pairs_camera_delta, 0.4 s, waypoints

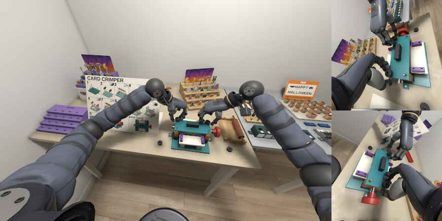R 209 58 550, 0 75 66, -93 -24 28, 28, tips 15 25 124, 24 68 125, 6 68 125, -10 40 64, -22 39 58. L 59 41 568, -1 74 67, -90 28 -32, 29, tips 15 -25 124, 24 -69 125, 7 -69 125, -10 -40 64, -22 -39 58. Base. Camera 522, 0 -74 -67

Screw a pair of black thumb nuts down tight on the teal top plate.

R: position x=+1 y=-1 z=+0 rotation rx=+0.5 ry=-30.6 rz=-27.0 grip=-10 thumb thumb_x=+0 thumb_y=+6 thumb_z=+0 index index_x=+0 index_y=-4 index_z=+0 middle middle_x=+0 middle_y=-4 middle_z=+0 ring ring_x=+0 ring_y=+0 ring_z=+3 little little_x=+0 little_y=+0 little_z=+1 | L: position x=+0 y=+0 z=-1 rotation rx=+0.0 ry=-30.2 rz=-27.4 grip=-12 thumb thumb_x=+1 thumb_y=-7 thumb_z=+0 index index_x=+0 index_y=+6 index_z=+0 middle middle_x=+0 middle_y=+5 middle_z=+1 ring ring_x=+0 ring_y=+0 ring_z=+2 little little_x=+0 little_y=+0 little_z=+1 | base forward=+0 left=+0 turn_left=+0.0
